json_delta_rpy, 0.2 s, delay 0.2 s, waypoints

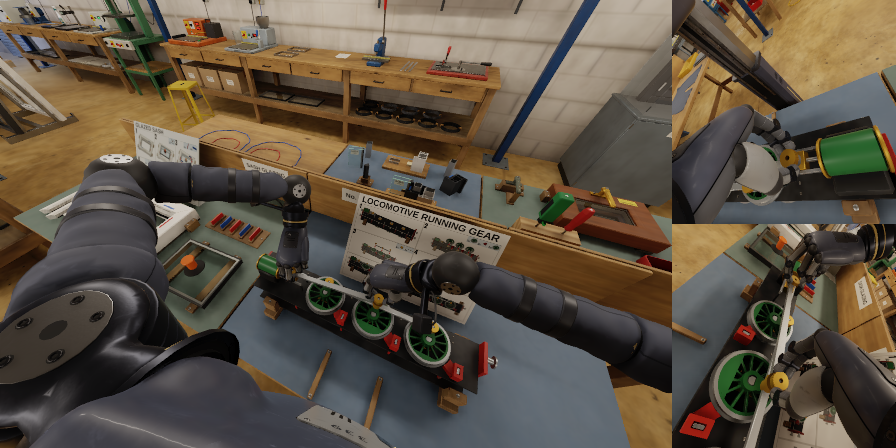R 380 46 184, 0 0 -100, 8 100 0, 17, tips 14 30 124, 24 62 125, 6 62 125, -10 43 56, -22 42 51. L 349 285 184, 0 0 -100, 94 35 0, 17, tips 16 -28 124, 23 -60 125, 6 -60 125, -10 -43 56, -22 -42 51. Base. Camera 120 35 721, 60 30 -74, 45 -89 0

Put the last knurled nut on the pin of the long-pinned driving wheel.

{"right": {"position": {"x": 0.4, "y": 0.3, "z": -0.5}, "rotation": {"roll": 0.1, "pitch": -0.3, "yaw": -43.4}, "grip": 0.03, "thumb": {"thumb_x": 3.3, "thumb_y": 18.5, "thumb_z": -5.9}, "index": {"index_x": -1.4, "index_y": -8.5, "index_z": -2.8}, "middle": {"middle_x": -0.2, "middle_y": -9.9, "middle_z": -3.9}, "ring": {"ring_x": -0.2, "ring_y": -0.6, "ring_z": -0.2}, "little": {"little_x": 0.3, "little_y": 0.0, "little_z": -0.1}}, "left": {"position": {"x": 2.2, "y": 0.9, "z": -2.3}, "rotation": {"roll": 0.2, "pitch": -0.2, "yaw": -43.4}, "grip": 0.02, "thumb": {"thumb_x": 0.9, "thumb_y": -18.4, "thumb_z": -5.7}, "index": {"index_x": -2.5, "index_y": 14.6, "index_z": -5.7}, "middle": {"middle_x": -0.3, "middle_y": 7.3, "middle_z": -2.7}, "ring": {"ring_x": -0.1, "ring_y": -0.3, "ring_z": -0.2}, "little": {"little_x": 0.7, "little_y": 0.9, "little_z": 0.8}}, "base": {"forward": -0.2, "left": 0.0, "turn_left": 0.0}}
